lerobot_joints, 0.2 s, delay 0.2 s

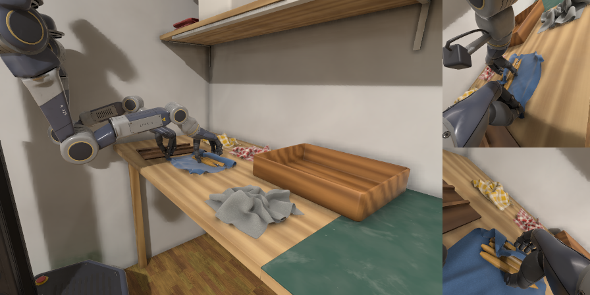R joints -39 26 35 79 -5 -55 -14, 591 -60 782, 15 4 -99, 95 26 15, 60, tips 15 9 124, 21 84 125, 4 84 125, -13 84 122, -27 87 109. L joints -8 7 -18 102 3 -68 -1, 451 17 785, 5 -2 -100, -88 47 -5, 0, tips 13 -48 122, 22 -48 125, 3 -46 125, -13 -47 122, -28 -49 109. Torso joints 554. Base. Camera 226 -893 1070, 44 86 -27, 89 -46 1
{"right_j1.pos": -39.2, "right_j2.pos": 25.8, "right_j3.pos": 35.4, "right_j4.pos": 79.2, "right_j5.pos": -4.6, "right_j6.pos": -55.4, "right_j7.pos": -13.8, "right_grip.pos": 62, "right_thumb_x.pos": 14.9, "right_thumb_y.pos": 8.7, "right_thumb_z.pos": 124.5, "right_index_x.pos": 21.2, "right_index_y.pos": 83.8, "right_index_z.pos": 125.4, "right_middle_x.pos": 3.9, "right_middle_y.pos": 83.6, "right_middle_z.pos": 125.3, "right_ring_x.pos": -12.9, "right_ring_y.pos": 84.3, "right_ring_z.pos": 121.8, "right_little_x.pos": -27.4, "right_little_y.pos": 86.6, "right_little_z.pos": 109.4, "left_j1.pos": -7.9, "left_j2.pos": 6.6, "left_j3.pos": -18.1, "left_j4.pos": 101.8, "left_j5.pos": 2.9, "left_j6.pos": -67.9, "left_j7.pos": -1.2, "left_grip.pos": 0, "left_thumb_x.pos": 12.8, "left_thumb_y.pos": -47.8, "left_thumb_z.pos": 122.3, "left_index_x.pos": 21.9, "left_index_y.pos": -47.6, "left_index_z.pos": 124.8, "left_middle_x.pos": 2.6, "left_middle_y.pos": -45.7, "left_middle_z.pos": 124.5, "left_ring_x.pos": -12.9, "left_ring_y.pos": -47.2, "left_ring_z.pos": 121.6, "left_little_x.pos": -28.0, "left_little_y.pos": -49.0, "left_little_z.pos": 109.0, "t1.pos": 554.4, "forward.pos": 0.0, "left.pos": 0.0, "turn_left.pos": 0.0}

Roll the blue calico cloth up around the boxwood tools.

{"right_j1.pos": -38.9, "right_j2.pos": 26.2, "right_j3.pos": 35.3, "right_j4.pos": 78.7, "right_j5.pos": -4.7, "right_j6.pos": -55.4, "right_j7.pos": -14.0, "right_grip.pos": 65, "right_thumb_x.pos": 15.0, "right_thumb_y.pos": 7.1, "right_thumb_z.pos": 124.5, "right_index_x.pos": 21.2, "right_index_y.pos": 86.8, "right_index_z.pos": 125.4, "right_middle_x.pos": 3.9, "right_middle_y.pos": 86.6, "right_middle_z.pos": 125.3, "right_ring_x.pos": -12.9, "right_ring_y.pos": 87.3, "right_ring_z.pos": 121.8, "right_little_x.pos": -27.4, "right_little_y.pos": 88.6, "right_little_z.pos": 109.4, "left_j1.pos": -7.9, "left_j2.pos": 6.6, "left_j3.pos": -18.1, "left_j4.pos": 101.8, "left_j5.pos": 2.9, "left_j6.pos": -67.9, "left_j7.pos": -1.2, "left_grip.pos": 0, "left_thumb_x.pos": 18.3, "left_thumb_y.pos": -69.9, "left_thumb_z.pos": 110.8, "left_index_x.pos": 19.0, "left_index_y.pos": -32.6, "left_index_z.pos": 117.8, "left_middle_x.pos": 4.7, "left_middle_y.pos": -38.9, "left_middle_z.pos": 120.7, "left_ring_x.pos": -12.9, "left_ring_y.pos": -47.6, "left_ring_z.pos": 121.6, "left_little_x.pos": -27.9, "left_little_y.pos": -49.0, "left_little_z.pos": 109.0, "t1.pos": 554.4, "forward.pos": 0.0, "left.pos": 0.0, "turn_left.pos": 0.0}
